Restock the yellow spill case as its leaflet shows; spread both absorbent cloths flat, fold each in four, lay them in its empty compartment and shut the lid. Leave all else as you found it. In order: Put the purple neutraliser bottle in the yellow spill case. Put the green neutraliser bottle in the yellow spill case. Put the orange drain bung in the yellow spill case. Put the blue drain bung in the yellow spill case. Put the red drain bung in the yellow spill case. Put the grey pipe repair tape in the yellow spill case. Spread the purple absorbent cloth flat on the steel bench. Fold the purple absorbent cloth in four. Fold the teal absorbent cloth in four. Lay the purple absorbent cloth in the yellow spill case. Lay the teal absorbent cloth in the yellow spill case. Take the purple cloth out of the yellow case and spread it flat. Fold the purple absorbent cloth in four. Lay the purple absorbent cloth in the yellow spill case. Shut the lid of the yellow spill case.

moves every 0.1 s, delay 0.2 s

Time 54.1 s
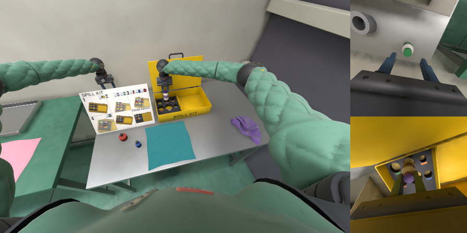C553 R483657431501600500599499512026e590578366 L371659441500600500402501479064e343557324 E495552

R503499499 L502497499
L503497499
hold
hold
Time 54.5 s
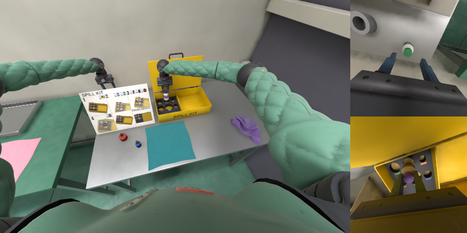C553 R484658431501600500599499512026e591578366 L371659441500600500402501479064e343557324 E495552

hold
R502504500
R503509501
R503511500
R502510499
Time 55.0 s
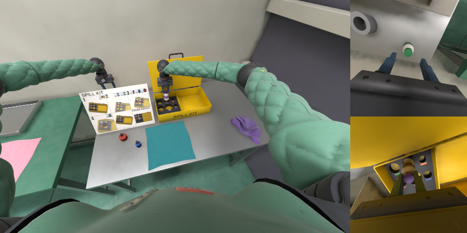C553 R484660432501600500599499512026e591579366 L371659441501600500402501479064e343557324 E495552

R501511499
R501512499
R501515499
R502522499
